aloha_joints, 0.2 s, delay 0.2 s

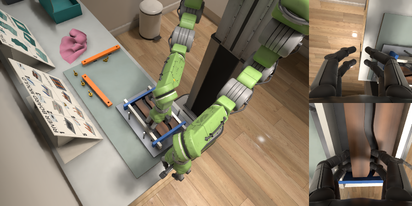R joints -35 -8 75 30 138 121 -5, 453 63 880, 0 -1 -100, -100 3 0, 48, tips 18 -32 146, 18 32 147, -18 31 147, -18 -31 147. L joints 9 0 74 34 128 137 -146, 550 270 946, 0 0 -100, 8 -100 0, 20, tips 19 18 147, 18 -18 147, -18 -18 146, -18 17 146. Torso joints 738. Base. Camera 794 357 1789, -37 -37 -85, -78 62 7
[0.152, -0.007, 1.288, 0.592, 2.241, 2.385, -2.540, 0.16, 0.019, 0.018, 0.147, 0.018, -0.018, 0.147, -0.018, -0.018, 0.146, -0.018, 0.017, 0.146, -0.618, -0.135, 1.310, 0.531, 2.405, 2.116, -0.083, 0.38, 0.018, -0.032, 0.146, 0.018, 0.032, 0.147, -0.018, 0.031, 0.147, -0.018, -0.031, 0.147, 0.738, 0.000, 0.000, 0.000]

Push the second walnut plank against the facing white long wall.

[0.152, -0.007, 1.289, 0.592, 2.241, 2.386, -2.540, 0.16, 0.019, 0.018, 0.146, 0.018, -0.018, 0.147, -0.018, -0.018, 0.146, -0.018, 0.018, 0.146, -0.623, -0.154, 1.321, 0.548, 2.399, 2.109, -0.074, 0.44, 0.019, -0.036, 0.146, 0.018, 0.037, 0.147, -0.018, 0.036, 0.146, -0.018, -0.035, 0.147, 0.738, 0.000, 0.000, 0.000]
